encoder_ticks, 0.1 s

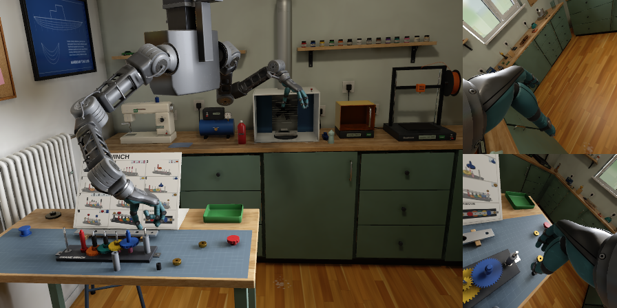R joints -26 56 18 73 103 -75 -98, 308 -584 136, -2 3 -100, 47 88 2, 36, tips 15 21 125, 24 72 125, 6 72 125, -10 40 66. L joints -39 28 50 144 56 -82 -1, 303 438 354, 0 0 -100, -100 0 0, 96, tips 15 12 123, 21 -106 124, 4 -106 125, -13 -107 122. Torso joints 569. Base. Camera 1159 -1285 660, -57 77 -28, 81 58 -5
1756,2688,2252,2878,3219,1191,927,36,15,21,125,24,72,125,6,72,125,-10,40,66,1602,2369,2617,3684,2682,1121,2037,96,15,12,123,21,-106,124,4,-106,125,-13,-107,122,569,0,0,2048

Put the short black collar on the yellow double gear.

1834,2658,2204,2814,3193,1256,975,36,15,21,125,24,72,125,6,72,125,-10,40,65,1602,2369,2618,3684,2682,1121,2036,96,15,12,123,21,-106,124,4,-106,125,-13,-107,122,569,0,0,2048
